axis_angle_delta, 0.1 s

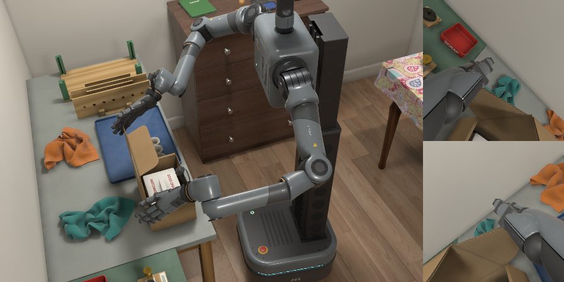R 617 58 251, 10 94 -32, 92 -21 -34, 28, tips 58 103 74, 33 143 96, 6 153 102, -22 144 97. L 576 390 260, 40 -86 -30, -69 -50 53, 28, tips 58 -103 74, 33 -143 96, 6 -153 102, -22 -144 97. Base. Camera 496 1480 1456, -8 -73 -68, -98 16 -6

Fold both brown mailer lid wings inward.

right position: -2.3 0.2 0.0; rotation: 0.24 -0.78 -0.57 0.2; gripper: 2.8; thumb: 0.1 0.0 0.0; index: 0.0 -0.1 0.0; middle: 0.0 0.0 0.0; ring: 0.0 0.0 0.0
left position: -2.1 -1.0 0.0; rotation: 0.37 -0.37 0.85 0.3; gripper: 2.8; thumb: 0.0 0.0 0.0; index: 0.0 0.0 0.0; middle: 0.0 0.0 0.0; ring: 0.0 0.0 0.0
base: 0.0 0.0 0.0
